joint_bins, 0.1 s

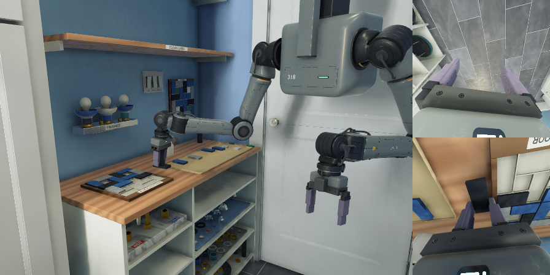R joints 7 12 25 91 22 -96 17, 425 -540 61, 6 -14 -99, 91 42 0, 36. L joints -29 16 -16 131 12 -95 9, 267 219 55, 9 5 -99, 2 100 5, 94. Torso joints 535. Base. Camera 1032 674 465, -57 -79 -21, -81 59 0

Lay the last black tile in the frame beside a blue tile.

137 129 118 118 129 130 135 2 128 128 128 128 128 128 128 255 128 128 128 128
